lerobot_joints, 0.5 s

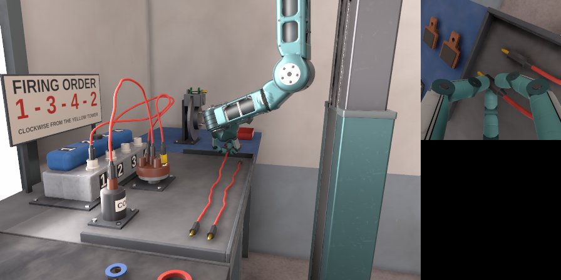R joints 18 -13 80 -83 -74 -68, 234 -253 853, -5 -61 -79, 9 79 -61, 12, tips 0 -11 149, 13 8 151, -14 8 151. Torso joints 836. Base. Camera 98 814 1130, 19 -96 -22, -98 -19 2
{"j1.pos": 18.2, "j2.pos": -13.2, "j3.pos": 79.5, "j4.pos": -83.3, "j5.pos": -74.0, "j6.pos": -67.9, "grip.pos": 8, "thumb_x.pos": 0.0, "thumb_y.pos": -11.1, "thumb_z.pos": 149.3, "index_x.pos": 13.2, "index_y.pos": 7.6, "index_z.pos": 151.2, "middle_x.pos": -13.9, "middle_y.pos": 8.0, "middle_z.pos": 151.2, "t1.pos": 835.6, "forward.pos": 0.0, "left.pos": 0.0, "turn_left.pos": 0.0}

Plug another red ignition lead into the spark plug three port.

{"j1.pos": 20.9, "j2.pos": -9.6, "j3.pos": 100.7, "j4.pos": -58.5, "j5.pos": -79.9, "j6.pos": -92.0, "grip.pos": 0, "thumb_x.pos": 0.0, "thumb_y.pos": -10.4, "thumb_z.pos": 149.1, "index_x.pos": 1.2, "index_y.pos": 3.6, "index_z.pos": 145.2, "middle_x.pos": -2.0, "middle_y.pos": 3.1, "middle_z.pos": 144.4, "t1.pos": 835.6, "forward.pos": -0.1, "left.pos": 0.0, "turn_left.pos": 0.0}
